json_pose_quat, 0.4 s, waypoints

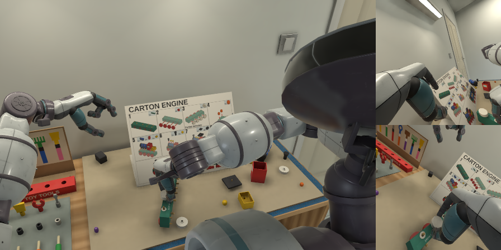R 592 158 98, 0 0 -100, 99 11 0, 19, tips 21 30 153, 23 84 155, 9 56 79. L 773 304 286, 2 -61 -80, -55 66 -51, 34, tips 22 -20 153, 21 -96 154, 9 -54 93. Base. Camera -66 326 822, 78 -28 -56, -33 -94 2
{"right": {"position": [0.592, 0.158, 0.098], "rotation": [0.001, -0.668, -0.744, 0.000], "gripper": 0.019, "thumb": [0.021, 0.030, 0.153], "index": [0.023, 0.084, 0.155], "middle": [0.009, 0.056, 0.079]}, "left": {"position": [0.773, 0.304, 0.286], "rotation": [0.083, 0.274, -0.907, 0.308], "gripper": 0.034, "thumb": [0.022, -0.020, 0.153], "index": [0.021, -0.096, 0.154], "middle": [0.009, -0.054, 0.093]}, "base": [0.000, 0.000, 0.000]}

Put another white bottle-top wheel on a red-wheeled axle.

{"right": {"gripper": 0.022, "thumb": [0.022, 0.028, 0.154], "index": [0.023, 0.085, 0.155], "middle": [0.009, 0.055, 0.080]}, "left": {"thumb": [0.022, -0.021, 0.153], "index": [0.022, -0.096, 0.154]}}
